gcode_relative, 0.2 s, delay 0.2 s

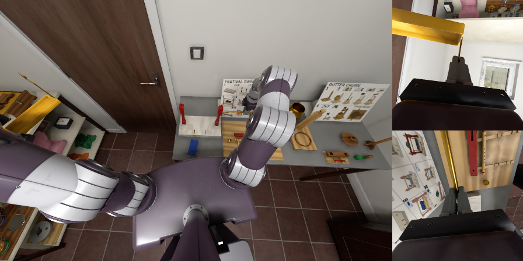R 425 -435 216, -1 -1 -100, -97 25 1, 9. L 361 618 535, 48 68 -55, -82 57 0, 3. Base. Camera 5 -13 920, 45 -10 -89, -21 -98 0

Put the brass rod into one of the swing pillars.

T1 G91 G1 X5.5 Y20.0 Z0.3 A-0.5 B0.2 C-0.1 S0.3
T2 G91 G1 X0.0 Y0.0 Z0.0 A0.0 B0.0 C0.0 S0.0
